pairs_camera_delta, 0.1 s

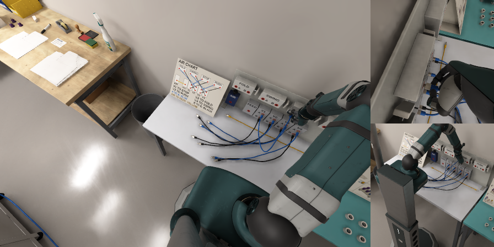R 581 -47 882, -19 -28 94, 55 76 34, 0, tips 12 36 105, 18 58 108, 7 45 62. Base. Camera 1846, 0 -44 -90

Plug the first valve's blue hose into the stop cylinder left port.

position x=+4 y=-6 z=+3 rotation rx=+0.0 ry=+0.2 rz=-0.5 grip=-1 thumb thumb_x=+6 thumb_y=+12 thumb_z=-6 index index_x=+4 index_y=-16 index_z=-10 middle middle_x=+0 middle_y=+0 middle_z=+1 | base forward=+0 left=+0 turn_left=+0.0
